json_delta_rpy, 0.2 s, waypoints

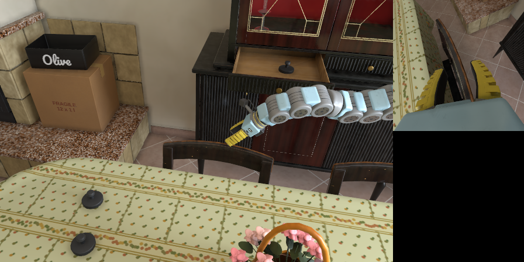R 756 -195 98, 59 -33 -73, -48 -88 1, 54. Base. Camera 1025 673 810, -12 -79 -61, -99 15 1

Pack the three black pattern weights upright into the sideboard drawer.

{"arm": {"position": {"x": 0.9, "y": 0.0, "z": 0.5}, "rotation": {"roll": 0.1, "pitch": 0.0, "yaw": 0.0}, "grip": 0.58}, "base": {"forward": 50.5, "left": -18.7, "turn_left": 2.7}}
